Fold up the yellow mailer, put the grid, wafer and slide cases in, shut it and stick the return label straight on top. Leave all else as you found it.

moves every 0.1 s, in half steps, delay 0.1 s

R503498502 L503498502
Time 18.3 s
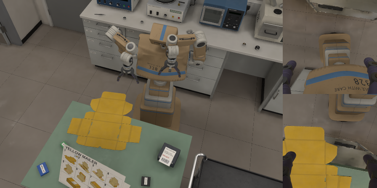C552 R477856552500600500599500486126t500426646i500574647e453789604 L552844557500600500401500515126t500575646i500426647e599785587

B502498499
B509493496
R499498502 B517487492
B526480488
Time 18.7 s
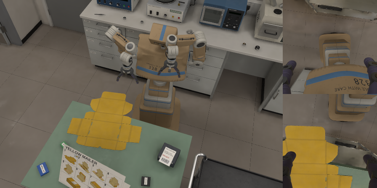C552 R474855550500600500599500485126t500426646i500574647e450789601 L549844554500600500401500516126t500575646i500426647e596785583

B532475485
R497498501 L496498502 B538470482
B543466480
B546464479
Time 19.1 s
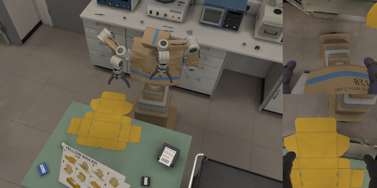C552 R455856540500600500598500480126t500426646i500574647e434789593 L531844541500600500402500521126t500575646i500426647e579785567

L499498502 B545464479
B545464479
B542467480
B537471482
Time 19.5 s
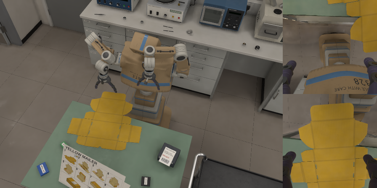C552 R432856530501600500597499474126t500426646i500574647e415789585 L508844526500600500404500527126t500575646i500426647e558785550

B530477486
B524482489
B514490494
hold
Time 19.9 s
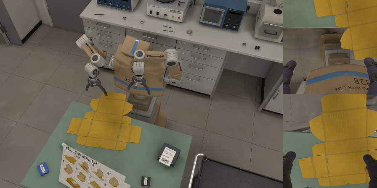C552 R420856525501600500596499471126t500426646i500574647e405789580 L495844519500600500405500530126t500575646i500426647e547785541

hold
hold
hold
hold
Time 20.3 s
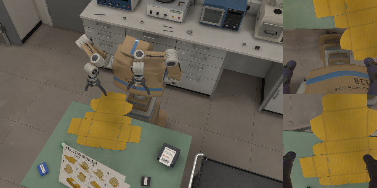C552 R421855526500600500596500471126t500426646i500574647e405789580 L496843519500600500405500530126t500575646i500426647e547785541

hold
hold
hold
R503492502e497500491 L503492502e501494503
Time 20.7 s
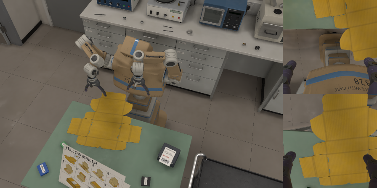C552 R420856525500600500596500471126t500426646i500574647e405789580 L496844519500600500405500530126t500575646i500426647e547785541

R502478501e488494482 L503480502e504478508
R502462501e491478482 L503464502e508460513
R502450504e501462491 L502448504e507450519
R505440503e514452497 L502440504e501448527
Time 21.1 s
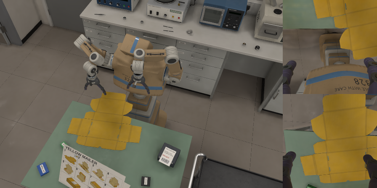C552 R420849525501600500596499471126t500426646i500574647e403784578 L496837519500600500405500530126t500575646i500426647e548778544

R503442502e514452497 L503442502e500450522
R502452501e505456496 L503452499e503454507
R502456501e502458497 L503456499e505454503
R502454501e504456498 L502454501e507454504
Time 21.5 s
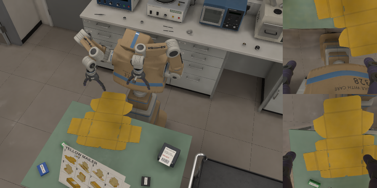C552 R420839525500600500596499471126t500426646i500574647e405775578 L496827519501600500405500530126t500575646i500426647e549768548

R503456502e502458497 L503454502e507454504
R503464502e496462495 L503462502e507456497
R502474501e492470494 L502476501e508464491
Le506480492
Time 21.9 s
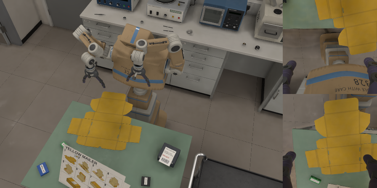C552 R420831525500600500596500471126t500426646i500574647e404766578 L496819519500600500405500530126t500575646i500426647e550759548

hold
hold
R503496502
L503496502
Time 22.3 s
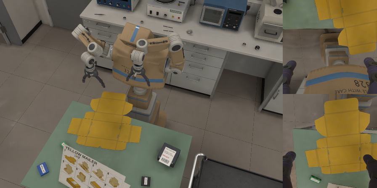C552 R420831525500600500596500471126t500426646i500574647e404766578 L496819519500600500405500530126t500575646i500426647e551758548

R499504504498500496500t500509500i500491500 L499504497501494503500t500491500i500510500
R491522511493502488500t500512500i500488500e448518520 L492522483502482508500t500488500i500512500
R483540515491504482500t500511500i500489500e417532534 L483540472500472514500t500489500i500511500
R478548519488504478500t500508499i500490499e407546538 L479546467500466517500t500492500i500511500
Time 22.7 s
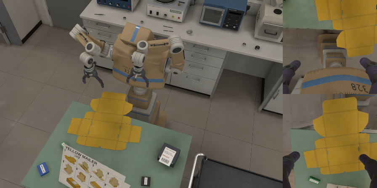C552 R419836527507600496595492470109t500437646i500562647e394770582 L494824515495600501402495519109t500563646i500437647e553760540

R479548520488502478500t500506500i500489500 L481546468503466517500t500493500i500511500
R482548519488502478500t500506500i500489500 L483546467505466518500i500511500
R482546519490504476500t500506500i500488500 L483546467505466518500t500494500i500511500
R482546519490504476500t500507500i500489500 L483546467505466518500t500494500i500511500
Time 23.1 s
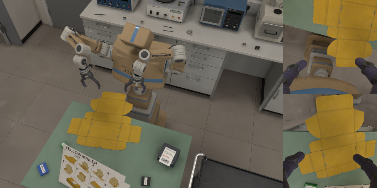C552 R415846530523597488592474469089t500444646i500550647e377782590 L489834508483599501402484495089t500556646i500450647e557766525

R481548518490504476500t500507500i500489500 L482548466507466519500t500493500i500511500
R481548518488504478500t500508500i500488500 L482548466507468519500t500492500i500511500
R481546518490504479500t500508500i500488500 L482546466508468517500t500492500i500512500
R482548519491502477500t500508500i500488500 L482546466510468517500t500492500i500512500
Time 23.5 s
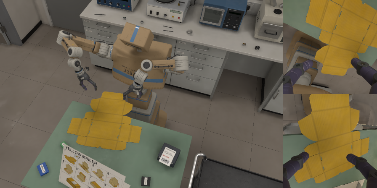C552 R411856533537591480586459469069t500453646i500538647e367794597 L484843502473596501407474473070t500548646i500461647e560772516

R483548518491502477500t500508500i500488500 L482546466512468518500t500492500i500512500
R483550518488504478500t500509500i500488500 L483548467512468518500t500492500i500506500
R482548519488504478500t500512500i500487500 L483548467512468518500t500489500i500506500
R482548519490502479500t500512500i500489500 L483546467512470518500t500488500
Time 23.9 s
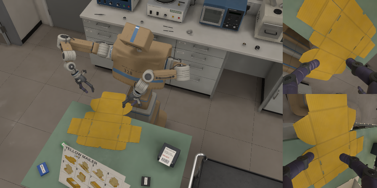C552 R407867536552581472576441472041t500465646i500523647e360815611 L479855494460592502421467448046t500536646i500473647e563784504

R482550519491502477500t500512500i500494500 L482548466515470517500i500502500
R482548517491504477500t500513500i500496500 L482548466515470517500t500493498i500512496
R482548517491504477500t500508500i500496499 L482548466515470517500t500497500i500501500e507552471
R483548518491502477500t500511496i500482493 L482546466517470518500t500493498i500509497e508552474
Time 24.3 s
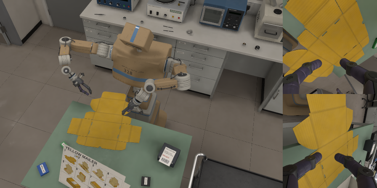C552 R403876539563570467566429474021t500479646i500516647e359825618 L475864488451587502436466431030t500526646i500480645e564793499

R483550518491502477500t500503499i500498499 L482546466519470518500t500499501i500495502
R482550517491502477500t500511496i500487494e504514519 L482548466519472518500i500496501
R482548517491502477500t500498502i500509503e503504509 L482548466519472518500t500502501
R482550519491502477500t500499502 L482548466520472516500
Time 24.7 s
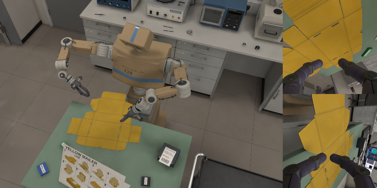C552 R399887542573557462552418478001t500488644i500506643e361832624 L470874480440580503456470415030t500524646i500478646e565804494

R482548517490504476500 L482548466522474517500
R482550517490504476500 L480548465522474517500
R482550517491502477500 L482548466522474517500
R482552517491502477500 L482548466524476518500
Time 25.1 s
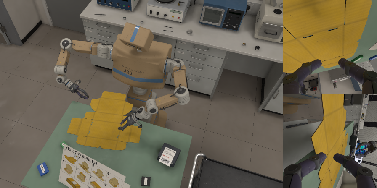C552 R396897545581540457537409484013t500485646i500515646e360833623 L465884473431573503476481405032t500525646i500476647e565817490

R482548517490504479500e495520451 L483546467522478517500
R487538515492502483500e500538461 L486536474520482513500
R491530513494502484500 L487530479517484511500
R497524512496502485500 L490524483514486512500
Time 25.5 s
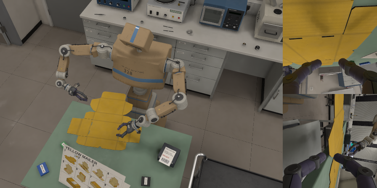C552 R392906548585526455524404489014t500485646i500515646e359836613 L461893466424565504491495401032t500525646i500476647e564830490

R501516510497502491500 L495516489
R504504505
hold
L503498502
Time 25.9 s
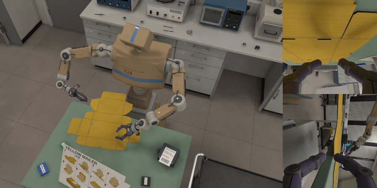C552 R391910549586521454518402490014t500485646i500515646e360844611 L460896464421561503496500400032t500525646i500476647e563835490

hold
hold
R504494501 L503494502
R506492502
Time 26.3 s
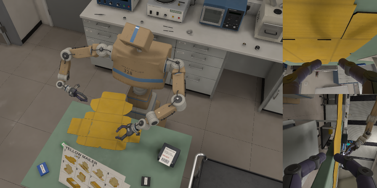C552 R391910549586521454518402490014t500485646i500515646e360844611 L460896464421561503496499400032t500525646i500476647e563835490

L503494502
hold
R502496501
hold
R506508499498500499500 L502504504
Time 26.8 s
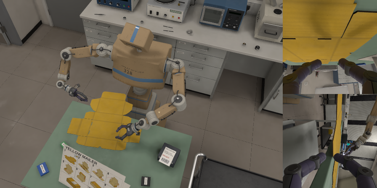C552 R391909549586521454518402490014t500485646i500515646e360844611 L460896464421561503496499400032t500525646i500476647e563835490

R514534500497500493500 L502516504
R523558501495500489500 L504528505
R539564500493502488500 L504534505
R558558493493502488500e539584485 L504534505
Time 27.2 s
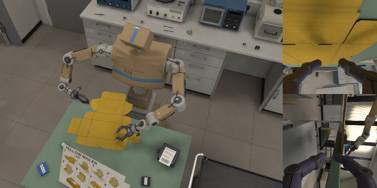C552 R394917549587515454513401493014t500485646i500515646e363854609 L460900465421562503496500400032t500525646i500476647e562837490

R579536486e522544478 L503528502
R594512479498504499500 L503522502
R597494478499506502500 L502516501
R597488481 L502514504
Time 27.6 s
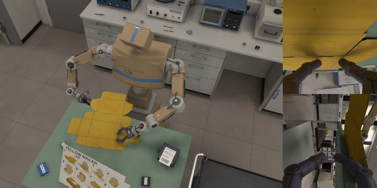C552 R413924544587510451508400496014t500485646i500515646e366862604 L460906465421561503496500400031t500525646i500476646e561841491

R575468485502504504500 L502510504
R550446490504504505500 L503510502501498498500
R528430497504504505500
R520426499504502505500
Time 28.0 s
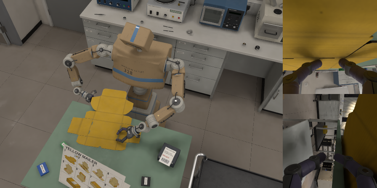C552 R424917542585512449510401494013t500485646i500515646e363855603 L460907465421561503496500400031t500525646i500477646e561842491

R519424496503502507500 Lt500499500i500498502
R523422491503502507500
R534424477506504509500i500501501 Li500497502
R543428464508506513500
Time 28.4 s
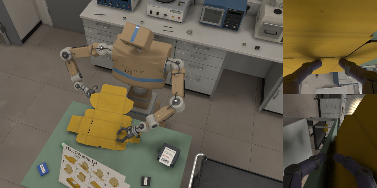C552 R429900540583518446515402490013t500485646i500514646e359840611 L460906465420561503496500400031t500525646i500477646e561842491

R548432453510506517500 Lt500499499
R547436447510506517500
R546440439510506517500 Lt500499499i500496502
R540444433510506517500i500501500 Li500496503
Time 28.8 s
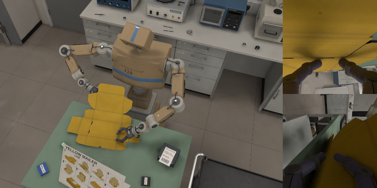C552 R438888529577530444525405482013t500485646i500515647e359837609 L460907465421561503496500400031t500525646i500477646e560842491

R533450426510506517500
R524456422513506516500
R509464415515504517500e508468409 Lt500499500
R495470410514504519500e515458406 Li500495502
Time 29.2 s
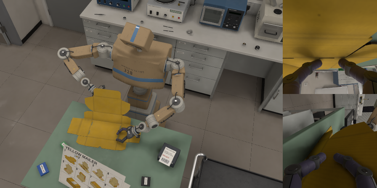C552 R442880513571543445534410473013t500485646i500514647e359833593 L460906465421561503496501400030t500524645i500477647e561842491

R489480408513502521500i500502500 Lt500500501
R489492408515502520500 Li500495502
R490506411515502520500
R491518412515502520500 Li500494502
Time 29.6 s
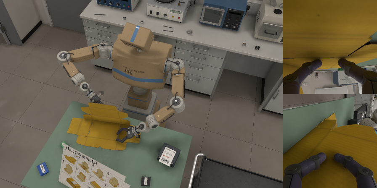C552 R439879494564558450546419464014t500485646i500515646e365826575 L460906465421561503496500400030t500524646i500477647e561842491

R493528425512500518500 Lt500501500
R493532435510500517500i500499500
R493534449509502516500e542488441
R495536458510502514500t500499500
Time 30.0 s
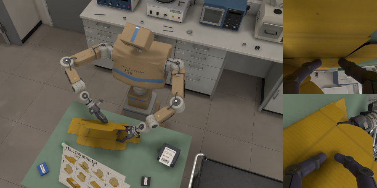C552 R437886480557569456554428457013t500485646i500515647e373823560 L460906465420561503496501400031t500524646i500477647e561842491

R495538461508502513500
R496540466505500511500
R501510496499500502500t500495502 Li500493502
R505470535491502492500t500493503
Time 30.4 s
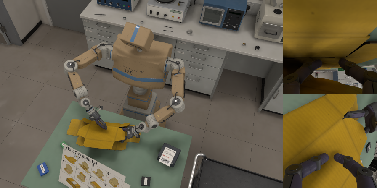C552 R436891474553574459558432455008t500490643i500515647e379823554 L460906465420560503496501400031t500525646i500477647e561842491

R509446566488502485500t500491504
R510444582486500481500t500492503 L504510505i500493502
R513452588485498480500t500495502
R515462589484498477500e449518586 Li500492501
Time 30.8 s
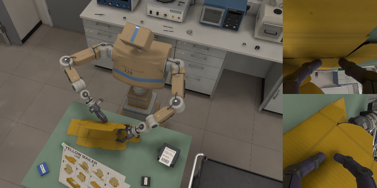C552 R438881488560563451550422461017t500481647i500515647e367824569 L460906465420560503497500400031t500525646i500477647e561842491

R516476595486498478500t500499500
R517488600486498478500t500501500
R517502600485498480500t500503499 Li500492502
R513514598485496480500t500504499
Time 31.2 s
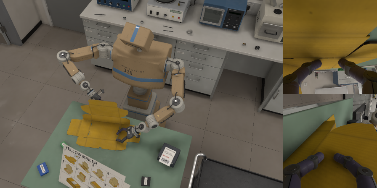C552 R441879507568549446539413470017t500481647i500515647e360830588 L460907465420561503497500400031t500524646i500477646e561842491

R480514583490494486500
R440506568497494493500t500502499
R414500556502492501500 L505498503
R405498552504492505500 L507484504
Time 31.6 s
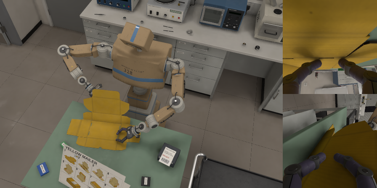C552 R432881522572543446535410475013t500485646i500515647e358832608 L460906465421561503497500400033t500525646i500475647e561841491

R403496548506492506500 L511464502i500493502
R401494547506492506500 L519444501i500501500
R403496548506492506500 L528434502i500505499
R404496546506492506500 L533430501i500506499
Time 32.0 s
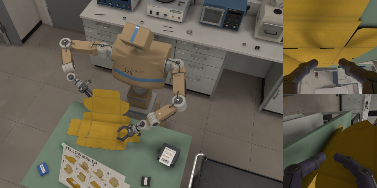C552 R411881532573548451540412474013t500485646i500515647e360830622 L463897465421562502497500400037t500525646i500471648e566836490

R434494533 L526448501i500505499
R474494514
hold
L502498501
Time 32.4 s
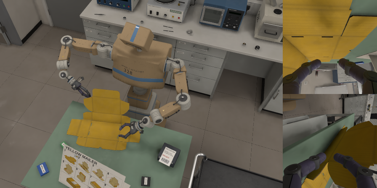C552 R403881536573550454542413474013t500485646i500515647e361829625 L466891465421562503497500400032t500525646i500476647e569832490

hold
hold
R503498502
R501500503
hold
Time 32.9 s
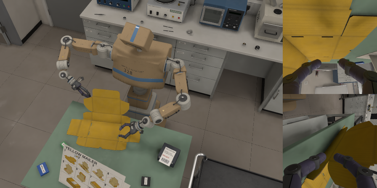C552 R402881536573550454542413473013t500485646i500515647e361829625 L466891465421562503497500400032t500525646i500476647e569832490

hold
hold
R503494502 L503494502
R503484502e498492496 L503484502e497496501
R504470501e499472494 L502468501e498490503
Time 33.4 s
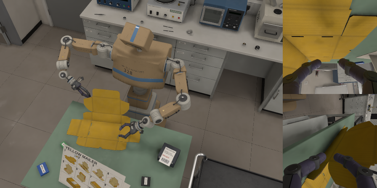C552 R402880536573550454542413473013t500485646i500515647e361829625 L466890465421562503496500400032t500525646i500476647e570832490

R504454501e499452494 L502454501e496478502
R503442502e499444494 L503444502e496470502
R503438502e499444497 L503438502e496468502
R502442501e498448496 L503442502e496466502
